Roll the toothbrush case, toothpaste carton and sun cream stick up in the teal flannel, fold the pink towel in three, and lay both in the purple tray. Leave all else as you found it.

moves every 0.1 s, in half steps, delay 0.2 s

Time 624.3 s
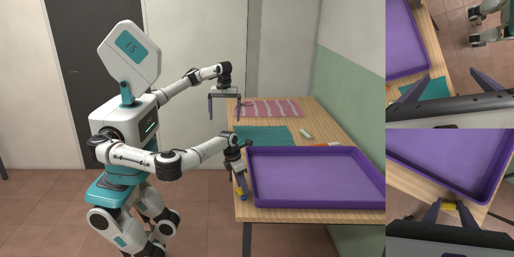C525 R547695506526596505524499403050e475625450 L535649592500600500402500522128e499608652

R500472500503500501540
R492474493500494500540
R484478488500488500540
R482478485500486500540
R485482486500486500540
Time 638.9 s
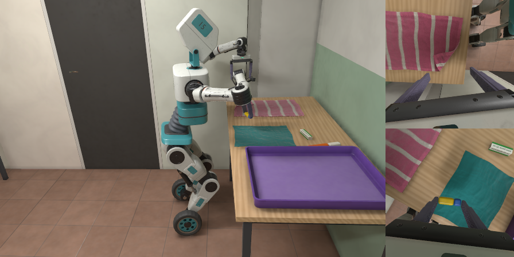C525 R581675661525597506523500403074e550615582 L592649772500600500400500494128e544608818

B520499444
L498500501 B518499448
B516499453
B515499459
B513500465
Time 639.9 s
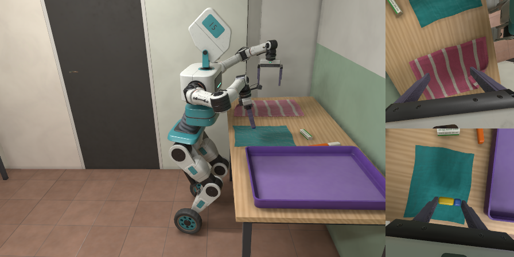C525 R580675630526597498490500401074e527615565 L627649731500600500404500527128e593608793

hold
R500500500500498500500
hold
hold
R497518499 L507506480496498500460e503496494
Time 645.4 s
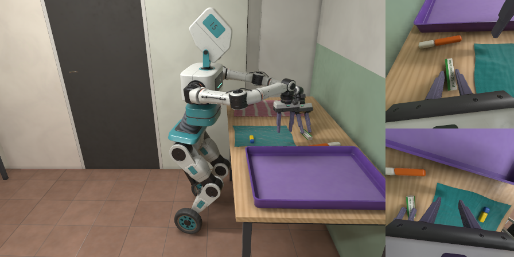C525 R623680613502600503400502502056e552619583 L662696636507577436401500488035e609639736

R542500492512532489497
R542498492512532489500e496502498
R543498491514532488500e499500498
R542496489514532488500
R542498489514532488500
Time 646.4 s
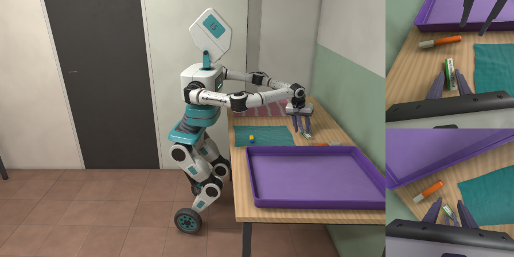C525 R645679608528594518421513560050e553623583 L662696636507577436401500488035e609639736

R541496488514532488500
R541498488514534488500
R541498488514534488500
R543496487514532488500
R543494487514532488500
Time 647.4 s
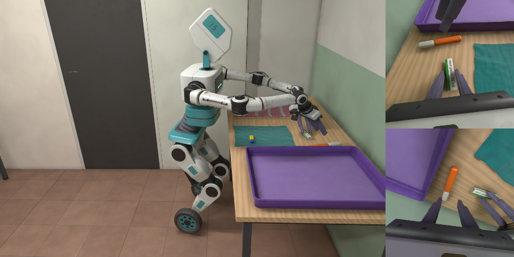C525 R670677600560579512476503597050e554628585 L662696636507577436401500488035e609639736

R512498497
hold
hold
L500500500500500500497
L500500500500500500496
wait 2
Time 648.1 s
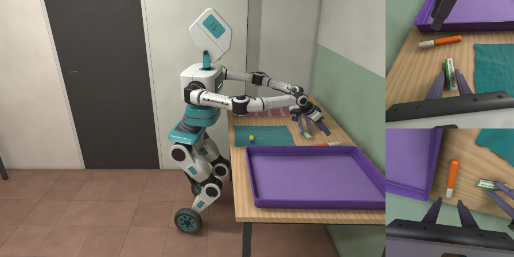C525 R673677599563577510484500599050e555628586 L661696635507577436401500488035e609639736

L500500500500500500497
hold
L500500500500500500497
hold
hold
hold
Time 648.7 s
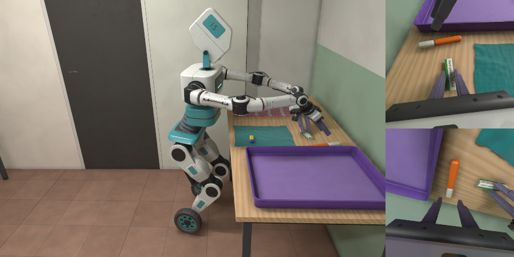C525 R673677599563577510484500599050e555628586 L661696635507577436401500488026e609639736

R496522498500502500500 L500476500
R491546496 L498452501
R489562497 L483432503500502500500
R493566500500500500497 L461428509500504500500
R496560500500500500496 L434450518500506500500
R497548499 L409482523500508500500
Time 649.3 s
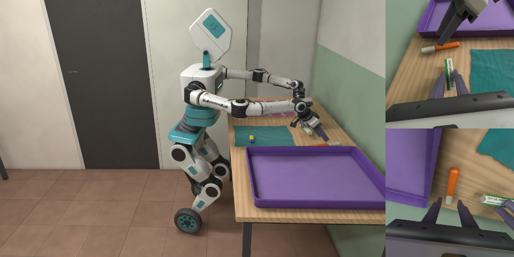C525 R671689598563577509485500599050e553634584 L657682636507576436401500489026e610633742

R500526500500500500497 L397498525500508500500
R500508500 L395502526501510502500
R500498500499500498497 L397500525501510502500e494486554
L397500525501510502500
L397500525499510503500
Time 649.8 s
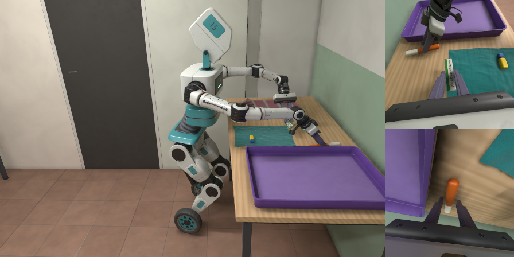C525 R671696599564577509485500599040e553637585 L631680643503577436400501497026e610629760

L397502525499510503500
L397500525501510502500
R500500500 L397498525500510500500
R500500500500500500497 L397500525500510500500
L399504526501508502500e496492514
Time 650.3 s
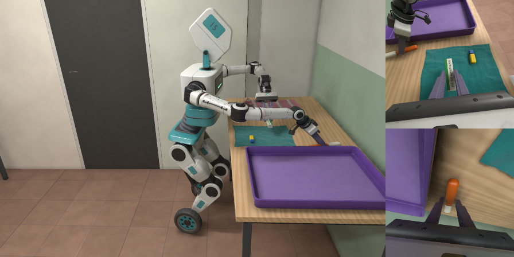C525 R671696598564576509485500599040e553637584 L602680651497576436400501505026e608628769

L415520521501508502500e500500507
L436540514
L466556508501504502500
L488558503
L498548501
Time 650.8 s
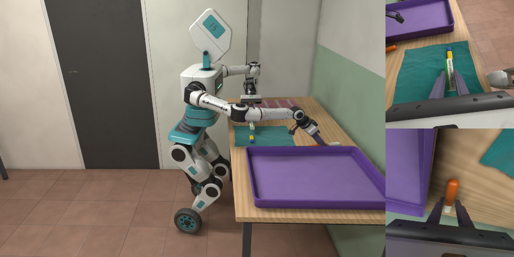C525 R671696598564576509485500599037e553637584 L582688656493577436401500511026e607631771

L500532500
L500516500
hold
L500500500
R500500500500500500497 L500500500500500500511
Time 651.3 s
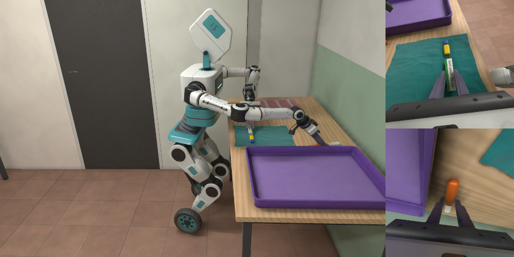C525 R671696598564576509485500599037e553637584 L582695656493577436401500511026e607636771

R500500500500500500496
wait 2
R500500500500500500497
hold
R500500500500500500497
hold
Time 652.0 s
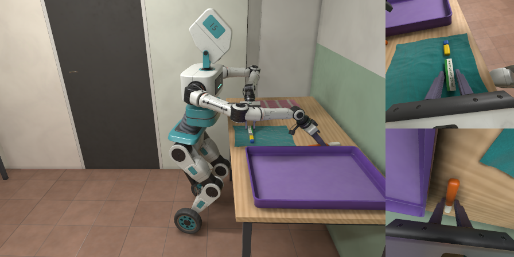C525 R671696598564576509485500599028e553637584 L582695656493577436401500511037e607636771

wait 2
R500476500 L500478500
R497450502 L502454503
R484430509500494500500 L511438519505502497500e499446514
R470428520501484502500 L525434539511506496500
R449452532501474502500 L541452562518510494500
R432486542500466500500 L550478582522512494500
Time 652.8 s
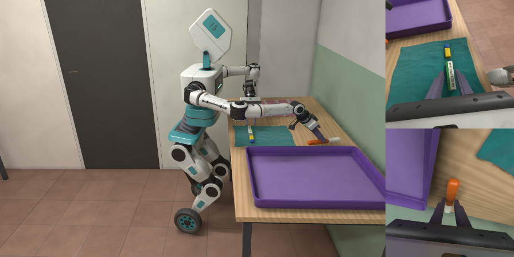C525 R668684600563577511482500598028e550631581 L584685659493578438401501512037e607626774

R427500545500462500500 L554486589525514495500
R425502546501462502500 L555488591527514494500
R425500546503462501500 L555490591527514491500
R425502546503462501500 L556490592527514491500
R425502546500462500500 L559490593528514493500e486480520
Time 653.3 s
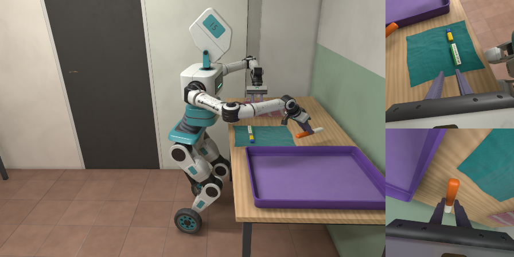C525 R650680611556577531451501587028e538632570 L598678682492590457403503525037e601620786

R425502546500462500500 L559488593528514493500e487478517
R424500544501462502500 L559488593527514491500
R421500543501462502500e477502488 L559488593527514491500
R422500545501462502500e474498487 L558490591527512491500
R423502542501462502500 L556490588527512491500
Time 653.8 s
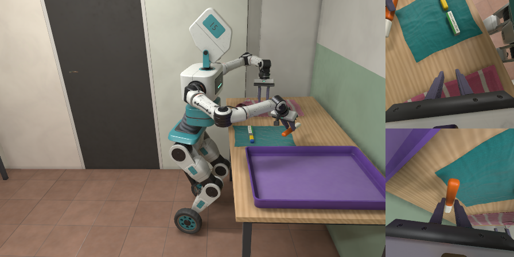C525 R629680624542577549424501565028e529634565 L614674707495598481408503539037e597615792

R423502542501462502500 L546490571521510492500
R423500542501462502500 L534492550516506495500
R422498541500462500500 L518496527
R424502540500462500500 L507500508503502498500
R432520535501468502500
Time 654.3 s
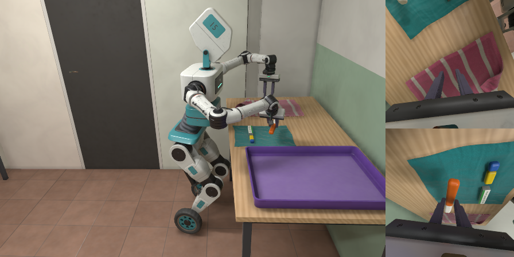C525 R607680636522577560406500534028e524635563 L625671725499600499412500547037e595614794

R446538527501474502500
R470552515500484500500
R491560505
R500550500501500502500
R500534500501500502511
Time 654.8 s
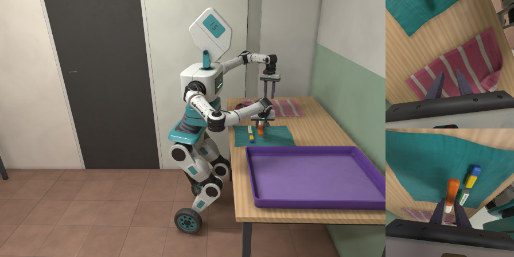C525 R593689643508577564401501511028e523640564 L626672726500600500412500548037e595614794

R500516500
hold
hold
hold
hold
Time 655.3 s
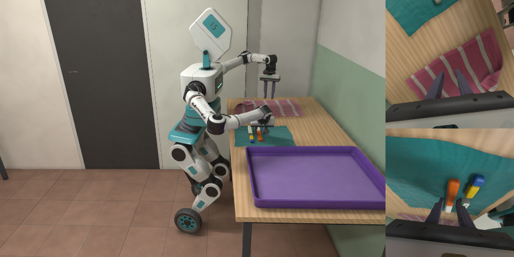C525 R593695643507576564401500511039e523642564 L626672726500600500412500548037e595614794

R500478500e501484497 L480504486500496500497
R496458498497500499497 L461510469500492500496
R478452485487500501500 L441514454500490500500
R458458471479500503500 L425518439500488500500
R443478461471500503500 L419518436500486500500e522490462
R436498458467500503500 L416518435498486501500e523486452
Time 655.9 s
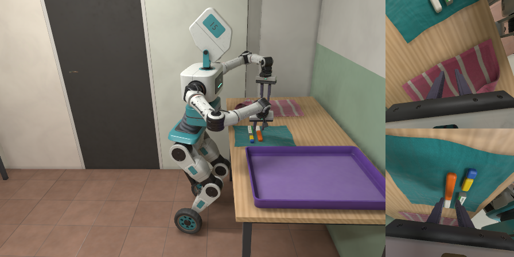C525 R589686640507582557401500511036e520635562 L613675716501600500409500541033e598613789

R434506458466500506500 L416518435498486501500e525486444
R434506455466500506500 L418520434499486503500e527488436
R434504455465500504497 L419520436499486503500
R434504455464500505500 L418520434498486501500
R434502455466500506500 L418518434498484501500
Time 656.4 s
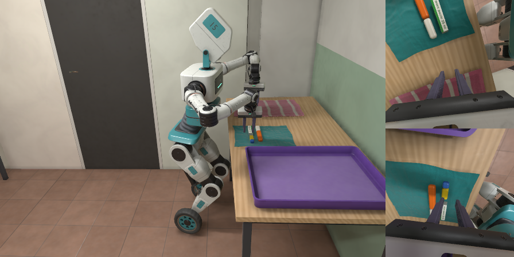C525 R570686628504596528401501511036e512629559 L590680698500600501404500528033e605610771

R438502457468500505500 L419518436498484501500
R450502466474500503500 L419518436498486501500
R466500478481498504500 L421518440498488501500
R481500488490498503500 L437514451498490501500e492494414
R494500497497500502500 L457510465498492501500e489490442
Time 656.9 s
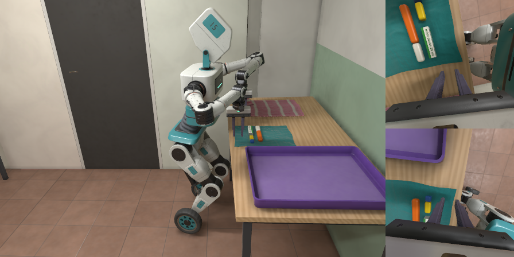C525 R556687618501600501401501511033e509626558 L568685681500600500401500515033e608608743

L478506483e493494472
L494502494e499502494
hold
L500500500500500500500
L500500500
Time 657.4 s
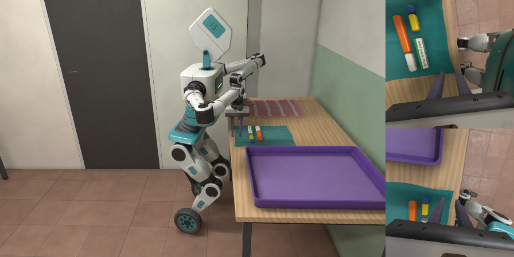C525 R555687617500600500401500511033e509626559 L562687676500600500401500512033e607607735

R500504500 L500502500
R500522496 L498520497
R498542492 L493542492
R496550493 L494550494
R498548497e492508498 L498546497
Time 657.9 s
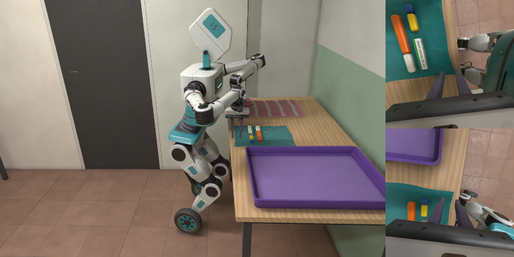C525 R555691617500600500401500511033e508628558 L561691675500600500401500512033e607609733

R500534500e497502499 L499534498
R500518500e497506499 L500520500
R500508500
hold
L500500500
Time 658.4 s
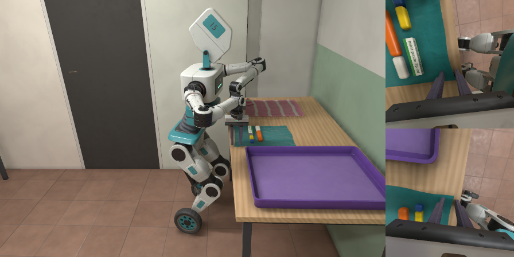C525 R554699616500600500401500511033e507630558 L561699675500600500401500512033e607614731

hold
hold
R500502500 L500504500
R500504500 L500506500
R500504500
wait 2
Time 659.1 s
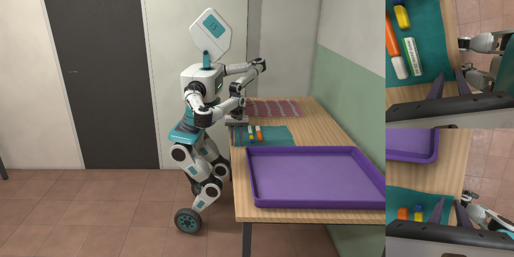C525 R555700616500600500401500511033e507630558 L561700675500600500401500512033e607614731

R500504500 L500502500
R500506500 L500506500
hold
hold
R502506499501500502495 L503504501501500502495
R504506500501500502489 L506504499501500502489
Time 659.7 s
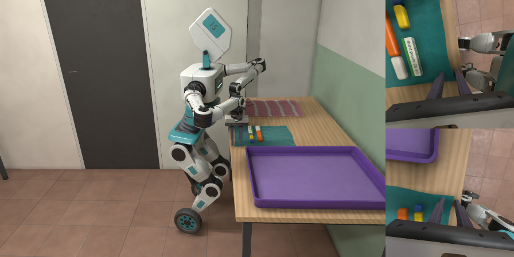C525 R555700616500600500401500511033e507630558 L561700675501600500401501511033e607614730

R507506500 L509504499
R509506499500500500467 L509504499500500500467
R509506499 L512504500
R510506497 L512504500
R511506498 L512504500
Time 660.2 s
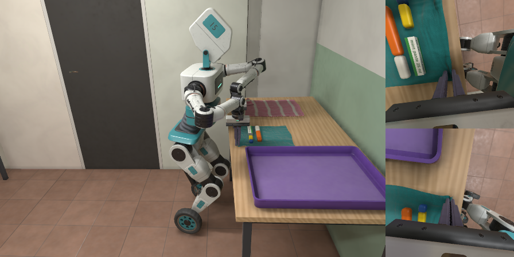C525 R556700616501600499401501511002e509630558 L562700675500600500401500512002e608614732

R509506499 L509504499
R506506499 L507504500
hold
hold
hold
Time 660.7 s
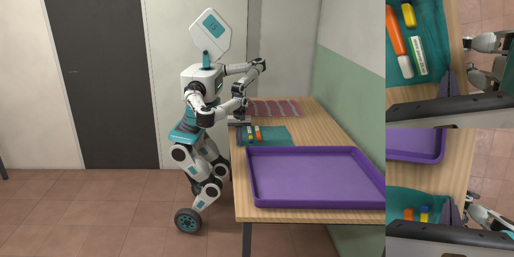C525 R558700616500600500401500511002e510631559 L564700674500600500401500512002e608615733

R514488496 L516486500
R528470496 L533468497
R542460496 L545460494
R551460496 L553460495
R560466493 L561468494
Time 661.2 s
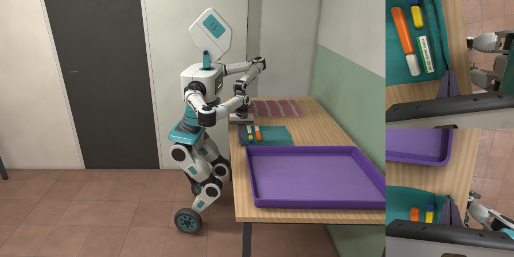C525 R564695615500600500401500511002e513629559 L570695674500600500401500511002e608612737

R565476492 L566478494
R568490493 L568490493
R568504493 L568502493
R565514492e540498516 L565514492
R562518492 L561520494
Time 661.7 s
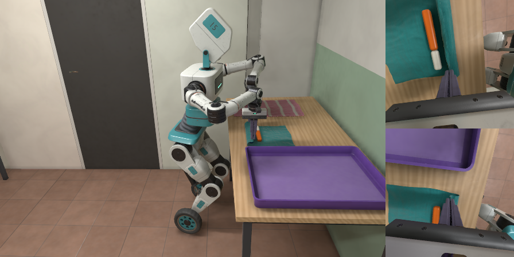C525 R581690613500600500401500511002e526628564 L588690672500600500401500512002e609612743

R554518494 L553520495
R542516496 L544516495
R523508496 L524508498
hold
L500500500
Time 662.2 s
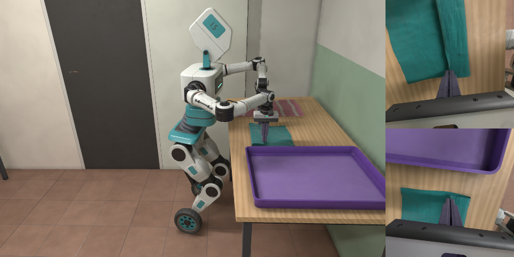C525 R594694612500600500401500511002e534628568 L601694670500600500401500511002e610615744

hold
R500502500500500500532 L500500500500500500532
R506502499 L504500500
R511500498 L511500498
R516500500 L515502498
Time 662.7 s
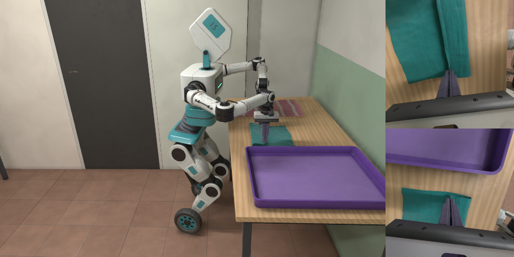C525 R595694612500600500401500511005e534628568 L601694670500600500401500512011e610615744

R518500499 L517500497
R520500498 L520500498
R520498498 L520498498
R527488498 L526490497
R535478496 L535478496
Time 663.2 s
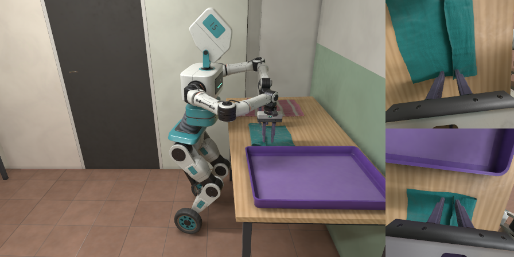C525 R600694611500600500401500511034e537628570 L606694670500600500401500512034e610616744

R548470495 L550470494
R563470493 L563470493
R578482492 L578482492
R587498491 L588498493e498500476
R592506491 L590506492e498508469
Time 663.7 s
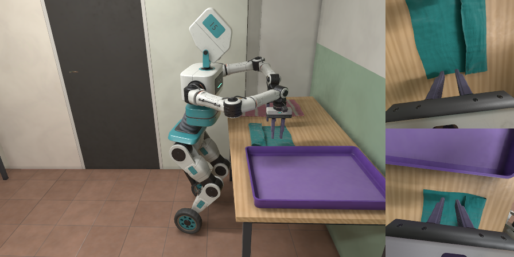C525 R615688609500600500401500511034e547626577 L621687668500600500401500512034e609615742

R587506491 L585506490e498516464
R568504493 L567506491e496510465
R547504493 L546504496e497506474
R526502497 L524500498
R509500499
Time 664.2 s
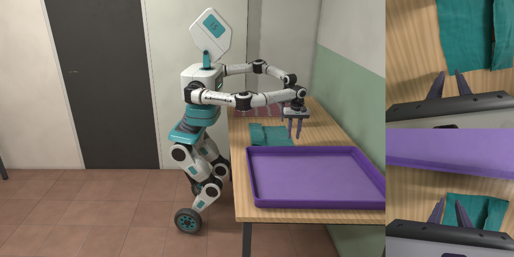C525 R634689607499600500401499511034e559625592 L641689666499600500401499511034e609617734

hold
hold
R495518499 L493518500
R490536499 L486536499
R493548500 L486548499
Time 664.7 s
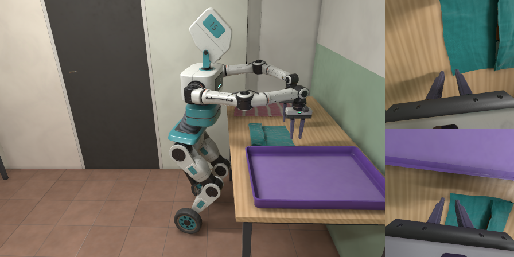C525 R635690607500600500401500511034e561626594 L642690666500600500401500512034e608618733

R496548500 L494546501
R498536501 L498536501
R499522498 L500522500
L499510498
R500506500500500500494 L497506499500500500494
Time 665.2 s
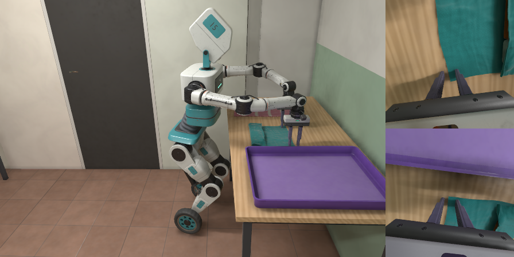C525 R634700607500600500401500511034e560631593 L640700666500600500401500511034e609623734

R498506501
R496506500500500500488 L494506501500500500488
R493506500 L491506501
R491506501501500502466 L491506501500500500468
R491506501 L491506501
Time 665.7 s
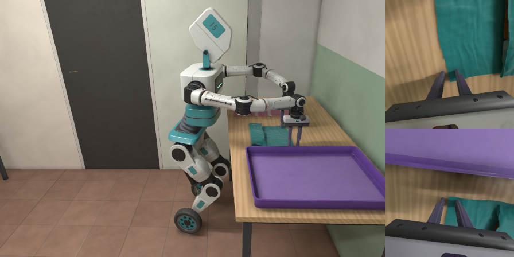C525 R633700607500600500401500511022e559631592 L639700666500600500401500511022e609623734

R488506500500500500500 L492504502
R488506500 L489504502
R491506501 L491506501
R493506500 L494506501
hold
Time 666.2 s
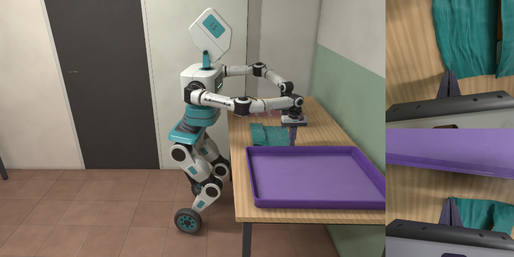C525 R631700607501600500401501511002e558631589 L636700666501600500401501511002e609622735

hold
hold
R491482501 L492482502
R480458502 L481456504
R471430503 L471428503
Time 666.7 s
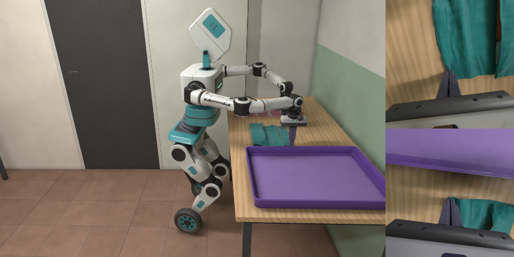C525 R630699607500600500401500511002e557631588 L635699666500600500401500511002e609622736

R461414504 L461416504
R447414505 L450416506
R437422507 L440422507
R428434507 L431434508
R419446508 L422444508
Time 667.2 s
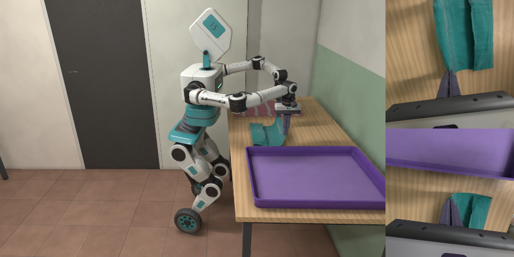C525 R618678609501600500401501511002e549621579 L623678667501600499401501511002e608610742

R411458510e446480459 L414458508
R404470510 L408472509
R402490511 L407490510
R402508511 L407508510e495484499
R407528510 L410526508
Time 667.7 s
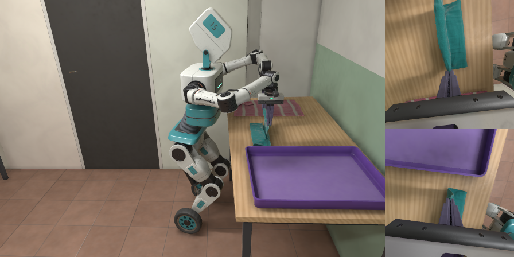C525 R593668612501600499401501511002e534618568 L600668670501600500401501511002e607602745

R411546510 L414544508
R422562508 L426562508
R435574508 L439574506
R450586506 L452584505
R464588505 L465586504
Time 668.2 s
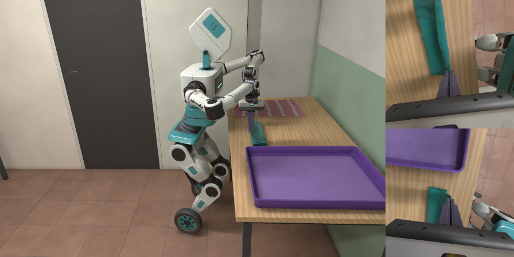C525 R570681614500600499401501511002e518624561 L578681673501600500401501511002e607604741

R480574502 L480572502
R493554500e492512498 L494554501
R498528501 L498530501
hold
R500500500
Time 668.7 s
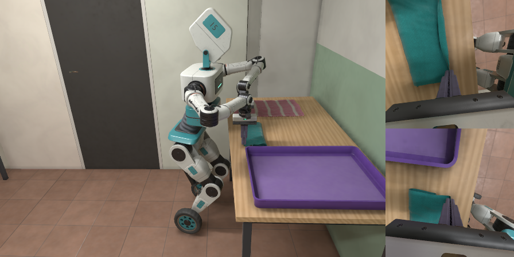C525 R565699615500600500401500511002e514630560 L573699673500600500401500511002e608613737

hold
R500500500500500500532 L500500500500500500532
R496500500 L496500500e498492497
R488500500 L489500502
R484500500 L485500502
R483500503 L482500501
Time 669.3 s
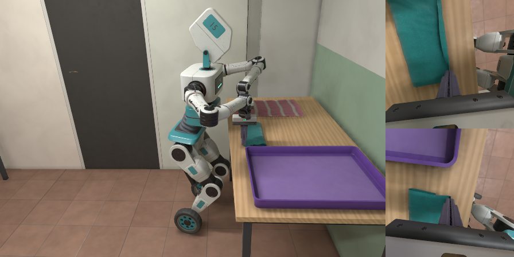C525 R564699615500600500401500511011e513630559 L572699673500600500401500511015e608612736

R481500504 L482498501
R479496503 L480496502
R471484503 L471484503
R469466502 L470468504500500500510
R475448505 L487450510501506502500
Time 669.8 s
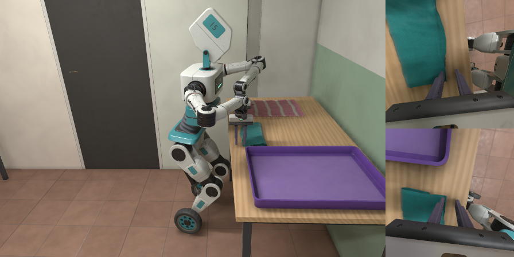C525 R560698615500600500401500511034e510630559 L568698674500600500401500511034e608611734

R490442506 L516442519501516502500
R512458509501502502500 L556458528500526500500
R529480511501504502500 L586482533500532500500
R537492511 L602492536500536500500
R535494512500504500500 L603494535502536499500
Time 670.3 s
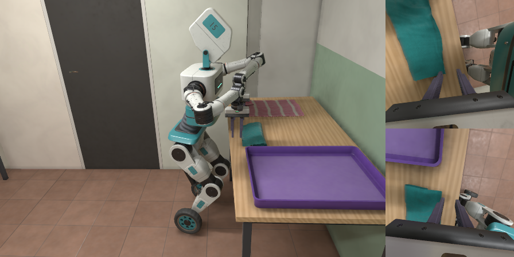C525 R557686617500600500401500512034e511625559 L572686679500600500403500526044e608608746

R534492515 L603494530502536499500
R532492516500502500500 L604494528502536499500e496508549
R532492519500502500500 L606492527500536500500
R529492522499504498500 L605492525500536500500
R528492525 L604494520501538497500
